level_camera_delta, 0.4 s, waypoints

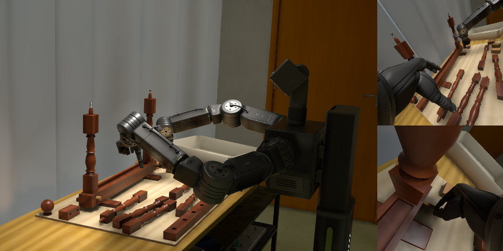R -94 601 2165, -22 97 -14, 40 22 89, 0, tips 12 31 105, 14 47 105, 5 38 53, -8 36 47, -18 35 43. L -156 422 1598, 17 92 36, 46 24 -85, 81, tips 12 11 103, 19 -88 105, 5 -89 105, -8 -33 56, -18 -33 50. Base. Camera 658, 1 19 98, 100 -4 0

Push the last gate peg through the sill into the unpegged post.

R494500502t502510497i501491497m500500500r500500500l500500500 L500500500t501499500i500499500m501500500r500500500l500500500 B500500500
